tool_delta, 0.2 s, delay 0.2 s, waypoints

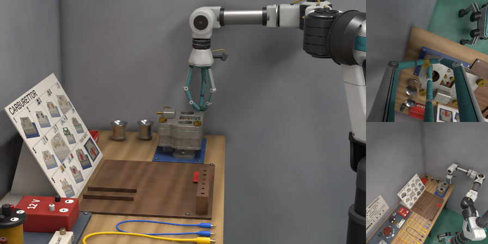R 67 525 1975, 0 100 5, -25 5 -97, 12, tips 0 -14 198, 12 5 199, 0 11 198. Base. Camera 644, 1 28 96, 100 -2 0

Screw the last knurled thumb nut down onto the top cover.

R501498501500500572488t500516495i479491492m513482492 B500500500
